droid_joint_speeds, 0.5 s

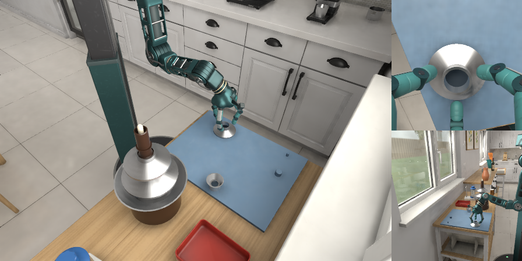R joints 60 -2 107 32 -73 123, 307 -283 56, 6 -13 -99, -99 11 -7, 58, tips 0 -37 152, 32 19 153, -32 19 152. Torso joints 716. Base. Camera 29 -981 750, 16 69 -71, 98 -22 0

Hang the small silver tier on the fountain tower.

[0.00, -0.01, -0.04, 0.01, 0.04, -0.02, 0.70, 0.000, 0.016, 0.000, -0.016, -0.009, 0.000, 0.014, -0.009, 0.000, 0.000, 0.000, 0.000, 0.000]
